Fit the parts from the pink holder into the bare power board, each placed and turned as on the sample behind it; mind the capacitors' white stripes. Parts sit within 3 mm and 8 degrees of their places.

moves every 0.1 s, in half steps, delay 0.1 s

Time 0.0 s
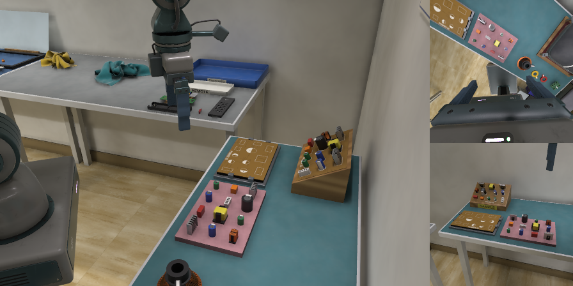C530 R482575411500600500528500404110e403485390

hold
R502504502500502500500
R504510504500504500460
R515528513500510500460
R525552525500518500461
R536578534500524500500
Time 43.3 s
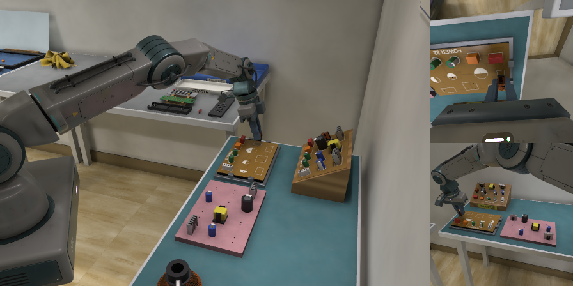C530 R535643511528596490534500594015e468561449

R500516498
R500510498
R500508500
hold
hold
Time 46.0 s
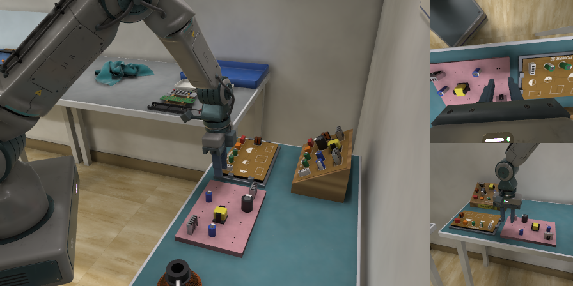C530 R502637450506600499534499594030e464514403

R476512455
R489512481500500504500
R496510494
hold
hold
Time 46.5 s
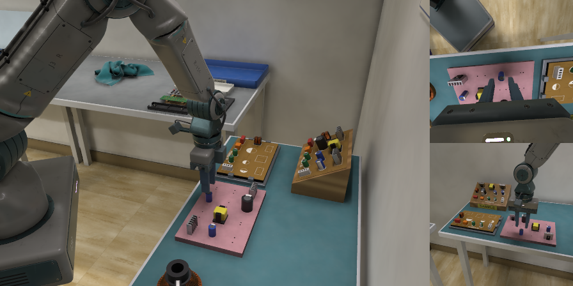C530 R495640439501600500534499594030e463512395

hold
R500516500
R500532500
R500536500
R500532500
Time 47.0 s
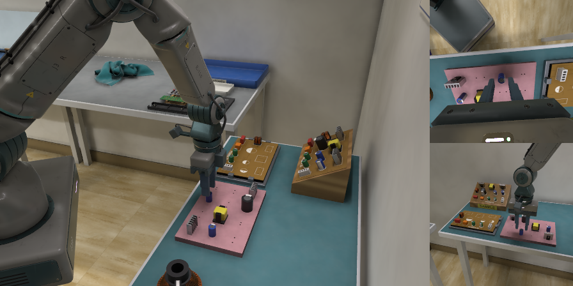C530 R495643439500600500534500594030e465514397

R500524500
R500514500
R500504500
hold
R500500500500500500470
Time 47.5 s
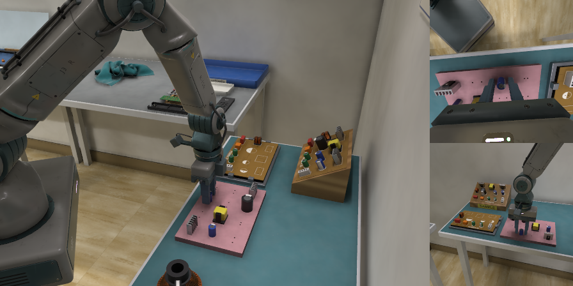C530 R495649439501600500534500594030e468517399

hold
hold
hold
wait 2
R500486500
R502468500
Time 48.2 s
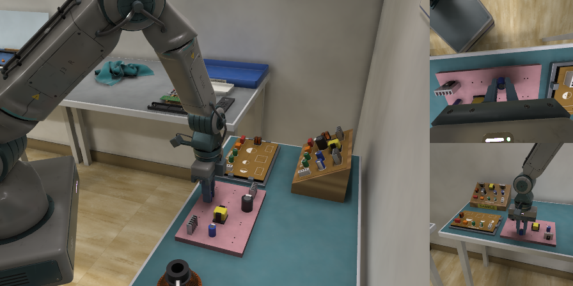C530 R496649439501600500534500594016e468517399

R500446500500502500500
R502434502500506500500
R506448508500520500500
R511476515500540500500
R519494523500566502500
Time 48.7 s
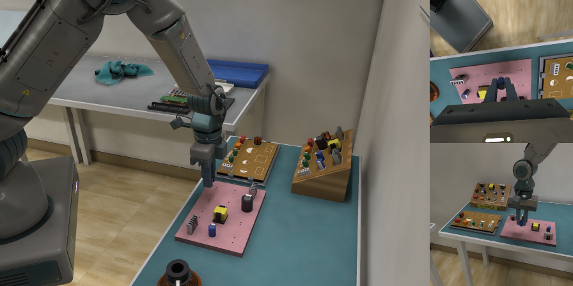C530 R496636440501600500541499591016e461510395

R524498531500586500500
R526500533498594500500
R528502535498596500500
R528502535500598500500
R528500535500598498500
